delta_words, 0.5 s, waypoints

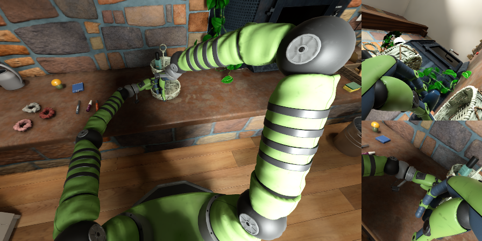R -97 518 567, -13 99 -8, -50 1 87, 49, tips 15 9 146, 23 73 144, 7 73 144. L -158 670 832, 58 55 60, -61 78 -12, 20, tips 16 -25 147, 23 -60 144, 6 -60 144. Camera 762, 0 79 61, 100 0 0

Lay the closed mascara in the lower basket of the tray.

R right 0 open 1t500500500i500501499m500500500 L down 13 away 1 tipnear 3 tipleft 9 close 15t502486500i498511496m500506498
